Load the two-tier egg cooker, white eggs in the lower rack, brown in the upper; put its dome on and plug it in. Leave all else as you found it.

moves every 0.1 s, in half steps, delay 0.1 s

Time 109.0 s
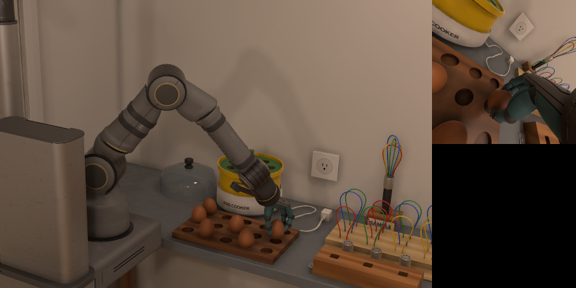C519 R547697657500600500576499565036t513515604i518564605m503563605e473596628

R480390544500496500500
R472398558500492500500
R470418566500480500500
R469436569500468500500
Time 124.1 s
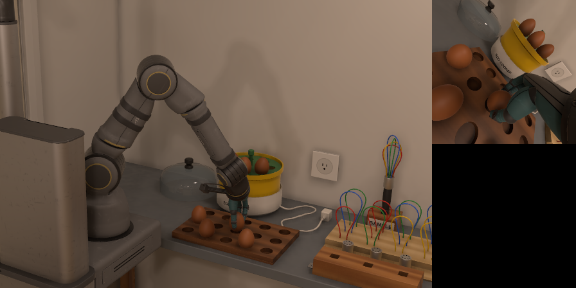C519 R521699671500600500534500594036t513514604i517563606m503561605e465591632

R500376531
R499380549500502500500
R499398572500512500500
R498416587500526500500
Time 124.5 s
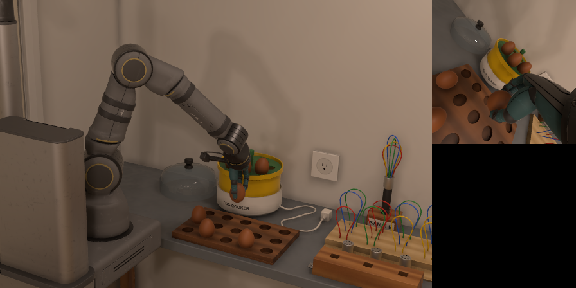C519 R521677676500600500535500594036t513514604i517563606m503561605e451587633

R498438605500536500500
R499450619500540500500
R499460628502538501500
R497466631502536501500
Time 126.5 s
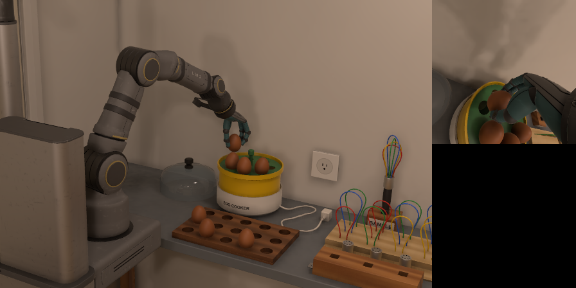C519 R520670732500600500578500563036t512514604i518563605m503561605e458594656

R503540499
R501528498t501509499i500494499m500497499
R500514500t500503500i500498500m500499500
Rt500499500i500501500m500501500
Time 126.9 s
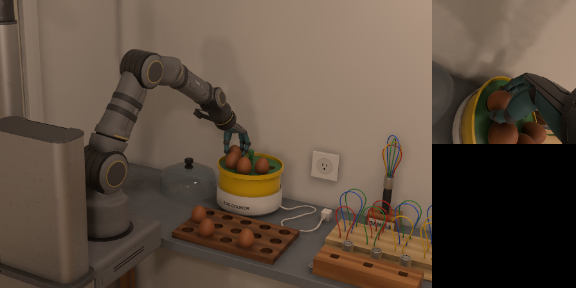C519 R520677732500600500578500562036t512514604i518563605m503561605e459595658

R500502500t500499500
Rt500498500i500502500m500502500
Rt500498500i500502500m500503500
Rt500495500i500506500m500507500
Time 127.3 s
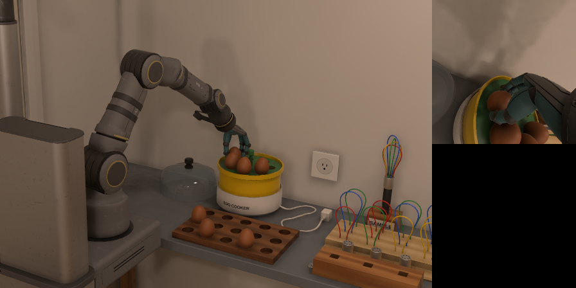C519 R520677732500600500578500562040t512511605i518565605m503563606e459595658

Rt500497500
Ri500503500
hold
hold
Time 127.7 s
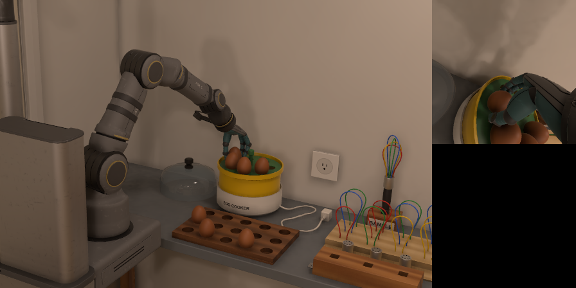C519 R520677732500600500578500562049t512508605i518570605m503570606e459595658

hold
R501470498
R501442489t501499500i500502500m500502500
R504418466
R506420436500496500500
R508446410500486500500t500499500
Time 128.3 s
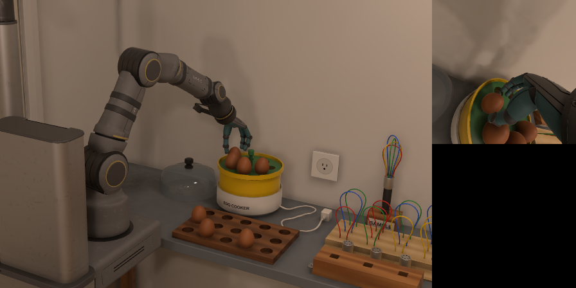C519 R521668729500600500578500562051t513508605i518571605m503571606e456591651

R510480390500474500500
R511508379500470500500
R512524373499472502500
R512528373499474502500
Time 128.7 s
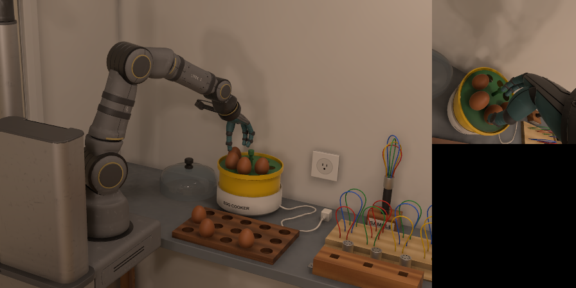C519 R522664709500600500568500573052t513507605i518572605m503572606e451587639

R512530373500474500500
R512530373500474500500
R512530371498476499500
R512530371498476499500
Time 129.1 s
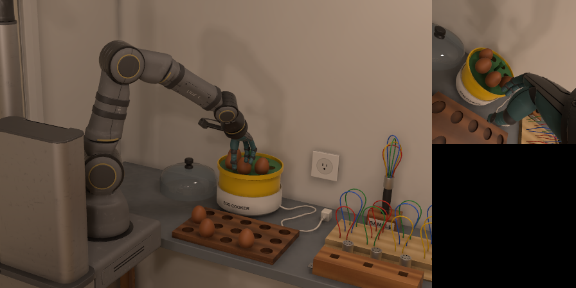C519 R524669686500600501557500582052t513507605i518572605m503572606e449586634

R512532373498474499500
R512534378500470500500
R510542386499468502500
R509562401499478502500
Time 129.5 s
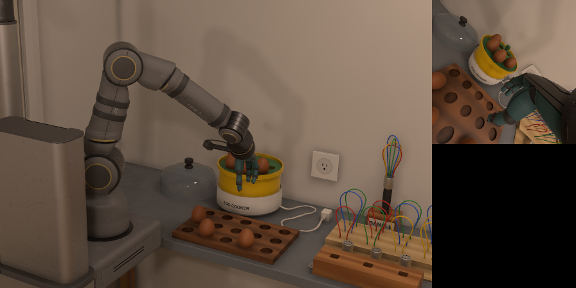C519 R526675664500600501542499591052t513507605i518572605m503572606e453587630

R507584420e560520470
R504588448498496499500
R502574474
R501544494
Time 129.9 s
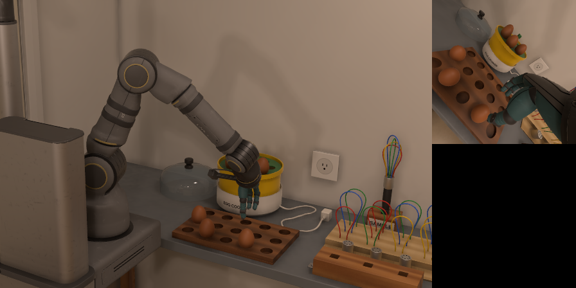C519 R527689650500600500535500594052t513507605i518572605m503572606e463591625

R500520500
hold
hold
hold
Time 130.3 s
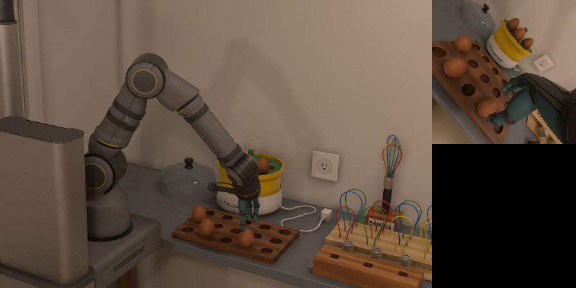C519 R527693649500600500535500594052t513507605i518572605m503572606e465591625

R501524503
R503548504500502500500t500502500i500497500m500497500
R503564504t500505500i500495500m500495500
R501560503i500495500m500495500
R499540502t500504500i500495500m500495500
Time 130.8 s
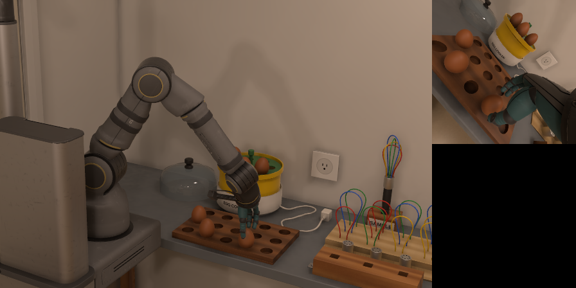C519 R527701650500600500536500593046t513510605i518568605m503568606e471595623

Rt500504500i500495500m500494500
Rt500504500i500495500m500494500
Rt500504500i500495500m500494500
Rt500499500i499500500m500497500
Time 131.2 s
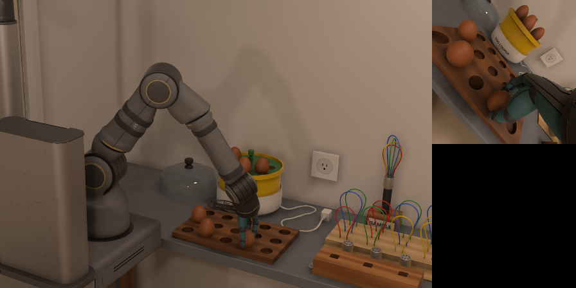C519 R527705650500600500536500593038t513513605i518564605m503562606e473596623

Rt500504499i499498499m500499499
Rt500509499i499495499m501498499
R502496501t500513498i500493499m501497499
R501474503t500511498
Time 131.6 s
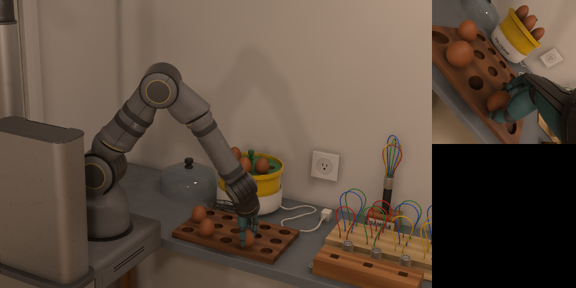C519 R527705650500600500536500593037t513513605i517563605m503562605e473596623

R502444505t501512498i500492499m500495499
R503414515
R509394527
R514392548
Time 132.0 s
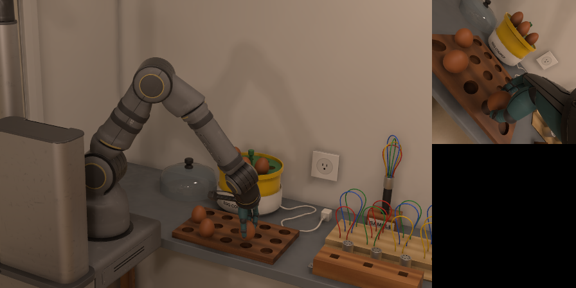C519 R527695651500600500536500593036t513514604i518563605m503561606e464591626

R519398564500496500500
R523414582500484500500
R527428595500474500500
R530444608501470503500
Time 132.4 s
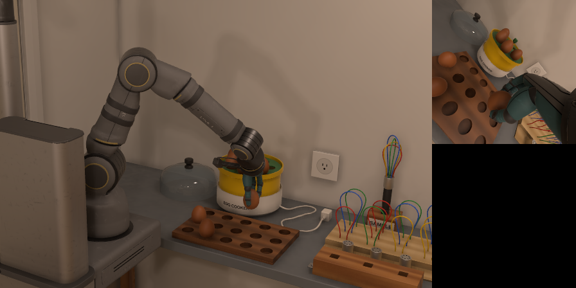C519 R531677663500600500531500595036t513514604i518563605m503561606e460589630

R532456613502474501500
R532462616500476500500
R532466618501478498500
R533466619500478500500
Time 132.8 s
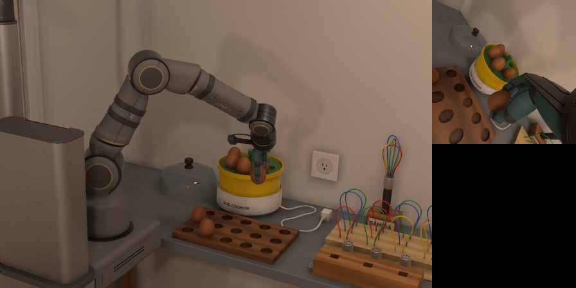C519 R536669683500600499514501599036t513514604i518563605m503561606e468593635

R534466617502478501500
R532466616500478500500
R532468616501478498500
R532474613501478498500
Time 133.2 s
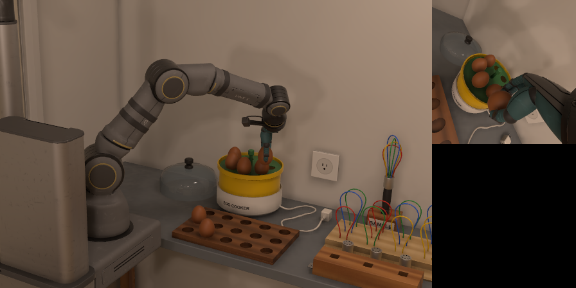C519 R542663704499600499501501600036t513514604i518563605m503561606e479602644

R530486603503478499500
R520512574
R512532542
R505528516
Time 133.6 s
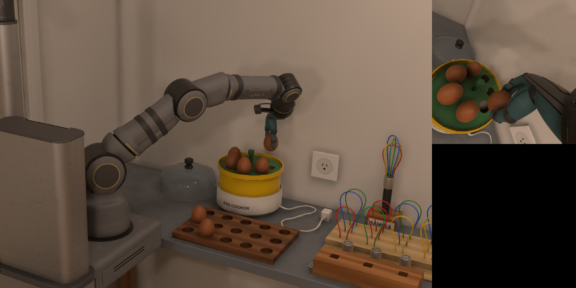C519 R547662721499600499489501599036t513514604i518563605m503561606e487616654

R503512504501500498500
R502502501
hold
hold
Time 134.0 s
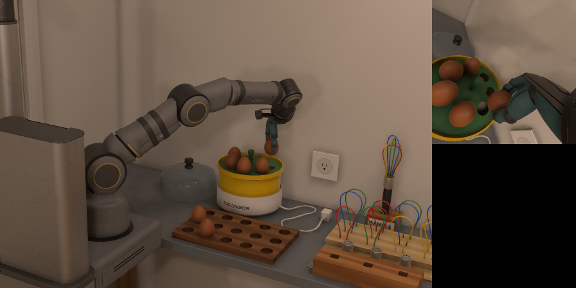C519 R547665722500600500489500599036t513514604i518563605m503561606e487617654

R500520500
R498542499
R498556499
R500550500501498498500
R500538500
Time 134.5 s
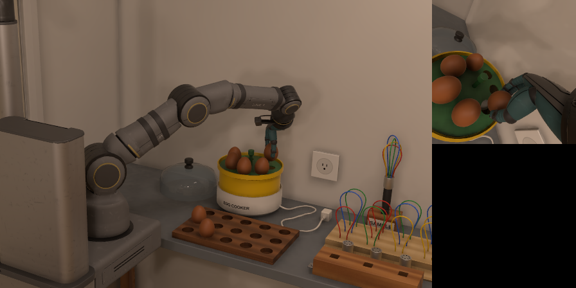C519 R547672722500600500489500599036t513514604i518563605m503561606e488617654

R500526500t501508499i500494499m500496499
R500514500t500503500i500498500m500499500
R500506500t500499500i500501500m500501500
Rt500499500i500502500m500502500
